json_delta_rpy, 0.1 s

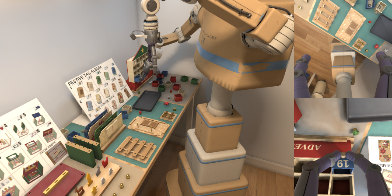R 353 -485 99, 41 -27 -87, 57 82 1, 7, tips 0 -12 146, 0 12 147. L 347 -11 380, 0 0 -100, 0 -100 0, 126, tips 0 75 146, 0 -74 147. Base. Camera 473 807 679, -10 -86 -49, -99 14 -5

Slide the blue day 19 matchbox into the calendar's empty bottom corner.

{"right": {"position": {"x": 7.5, "y": -4.5, "z": -0.2}, "grip": 0.00}, "left": {"position": {"x": 0.4, "y": -0.2, "z": -0.1}}}
